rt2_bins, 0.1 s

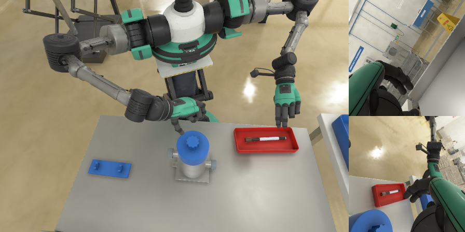R 471 -109 341, 22 24 -94, -46 88 12, 70, tips 15 4 124, 24 89 125, 6 89 125, -10 40 66, -21 39 59. L 516 223 250, 58 0 -82, -68 56 -48, 32, tips 15 -23 125, 24 -70 125, 6 -70 125, -10 -40 66, -22 -39 59. Base. Camera 775 -201 870, -55 8 -83, 26 96 -8

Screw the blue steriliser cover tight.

0 125 129 131 134 121 109 70 128 128 128 128 128 128 128 128 128 128 128 128 128 128 128 128 128 128 128 128 128 170 128 128 128 128 128 128 128 128 128 128 128 128 128 128 128 128 128 128
